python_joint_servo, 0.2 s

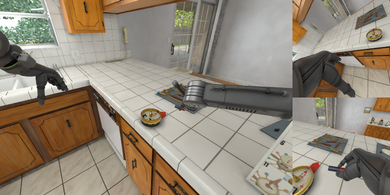R joints 115 31 -110 99 62 -70 132, 630 -93 164, 38 38 -84, 71 -71 0, 1, tips 11 29 104, 14 50 106, 6 37 54, -8 34 49, -17 32 46. L joints -2 119 24 106 108 -68 28, 467 360 287, 0 0 -100, -100 0 0, 81, tips 13 10 103, 18 -89 104, 3 -90 105, -11 -90 102, -24 -88 86. Torso joints 696. Base. Head 7 29. Camera 144 12 474, 87 11 -48, 12 -99 0
right.servo_j([2.008, 0.538, -1.924, 1.724, 1.080, -1.226, 2.301])
right.gripper.move(0.001)
right.move_thumb(0.011, 0.029, 0.104)
right.move_index(0.014, 0.050, 0.106)
right.move_middle(0.006, 0.037, 0.054)
right.move_ring(-0.008, 0.034, 0.049)
right.move_little(-0.017, 0.032, 0.046)
left.servo_j([-0.032, 2.071, 0.427, 1.844, 1.879, -1.183, 0.482])
left.gripper.move(0.081)
left.move_thumb(0.013, 0.010, 0.103)
left.move_index(0.018, -0.089, 0.104)
left.move_middle(0.003, -0.090, 0.105)
left.move_ring(-0.011, -0.090, 0.102)
left.move_little(-0.024, -0.088, 0.086)
torso.move(0.696)
base.move(0.000, 0.000, 0.000)
head.move(0.122, 0.499)

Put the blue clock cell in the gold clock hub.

right.servo_j([1.944, 0.303, -1.942, 1.554, 1.070, -1.216, 2.392])
right.gripper.move(0.000)
right.move_thumb(0.014, 0.044, 0.099)
right.move_index(0.016, 0.034, 0.100)
right.move_middle(0.005, 0.037, 0.054)
right.move_ring(-0.008, 0.034, 0.050)
left.servo_j([-0.032, 2.070, 0.427, 1.844, 1.879, -1.183, 0.482])
